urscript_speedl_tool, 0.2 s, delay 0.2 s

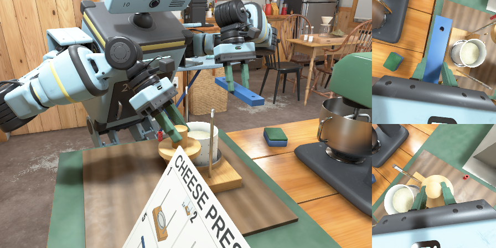R -14 285 569, 57 79 -24, -39 0 -92, 35. L 153 250 799, 12 93 -35, -94 0 -33, 37. Base. Camera 476, 0 42 91, 100 0 0

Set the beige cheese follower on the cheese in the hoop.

speedl(in_tool([0.031, -0.193, -0.015, 0.28, 0.00, -0.38]), a=5) # right
rq_move(255) # right
speedl(in_tool([0.000, 0.000, 0.000, 0.00, 0.00, 0.00]), a=5) # left
rq_move(192) # left
set_base([0.000, 0.000, 0.00])
